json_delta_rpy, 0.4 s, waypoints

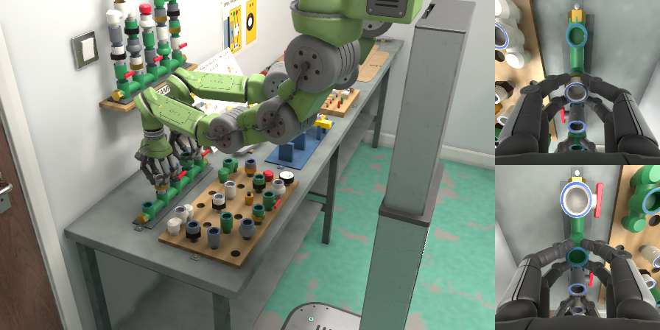R 603 -72 94, 0 1 -100, -100 -2 0, 7, tips 19 -11 144, 18 12 145, -18 14 145, -18 -15 145. L 605 78 88, -1 -1 -100, 100 -2 -1, 13, tips 20 11 145, 18 -18 147, -18 -15 147, -18 13 146. Base. Camera -179 1073 904, 37 -76 -53, -90 -44 0

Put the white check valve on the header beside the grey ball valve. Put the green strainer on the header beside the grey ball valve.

{"right": {"position": {"x": 1.1, "y": -0.6, "z": 0.8}, "rotation": {"roll": -0.2, "pitch": -0.4, "yaw": 0.0}, "grip": 0.23, "thumb": {"thumb_x": -1.0, "thumb_y": -13.5, "thumb_z": 2.3}, "index": {"index_x": 0.0, "index_y": 11.8, "index_z": 2.1}, "middle": {"middle_x": 0.0, "middle_y": 9.8, "middle_z": 1.1}, "ring": {"ring_x": 0.0, "ring_y": -9.0, "ring_z": 1.1}}, "left": {"position": {"x": 0.6, "y": 2.2, "z": 0.7}, "rotation": {"roll": 0.0, "pitch": -0.1, "yaw": 0.0}, "grip": 0.22, "thumb": {"thumb_x": -1.0, "thumb_y": 12.1, "thumb_z": 1.0}, "index": {"index_x": 0.0, "index_y": -5.9, "index_z": -0.1}, "middle": {"middle_x": 0.0, "middle_y": -7.9, "middle_z": -0.1}, "ring": {"ring_x": 0.0, "ring_y": 10.3, "ring_z": 0.0}}, "base": {"forward": -0.1, "left": -0.1, "turn_left": 0.0}}
